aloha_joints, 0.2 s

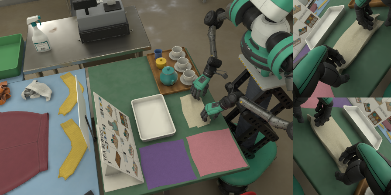R joints 23 54 -73 129 2 -59 60, 297 -79 23, 0 1 -100, 91 41 1, 29, tips 15 25 124, 21 69 125, 4 69 125, -13 70 122, -28 72 109. L joints 6 49 -55 129 2 -59 48, 303 85 25, 2 0 -100, -91 41 -2, 29, tips 15 -25 124, 21 -69 125, 4 -69 126, -13 -70 121, -27 -72 110. Torso joints 343. Base. Camera 778 996 1282, -10 -67 -73, -97 22 -7
[0.101, 0.862, -0.965, 2.253, 0.028, -1.038, 0.830, 0.30, 0.015, -0.025, 0.124, 0.021, -0.069, 0.125, 0.004, -0.069, 0.126, -0.013, -0.070, 0.121, -0.027, -0.072, 0.110, 0.397, 0.942, -1.280, 2.253, 0.039, -1.032, 1.049, 0.31, 0.015, 0.025, 0.124, 0.021, 0.069, 0.125, 0.004, 0.069, 0.125, -0.013, 0.070, 0.122, -0.028, 0.072, 0.109, 0.343, 0.000, 0.000, 0.000]

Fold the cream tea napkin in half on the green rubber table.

[0.098, 0.857, -0.967, 2.240, 0.020, -1.028, 0.831, 0.31, 0.015, -0.025, 0.124, 0.021, -0.069, 0.125, 0.004, -0.069, 0.126, -0.013, -0.070, 0.121, -0.027, -0.072, 0.110, 0.392, 0.937, -1.282, 2.240, 0.031, -1.023, 1.051, 0.31, 0.015, 0.025, 0.124, 0.021, 0.069, 0.125, 0.004, 0.069, 0.125, -0.013, 0.071, 0.122, -0.028, 0.073, 0.109, 0.343, 0.000, 0.000, 0.000]
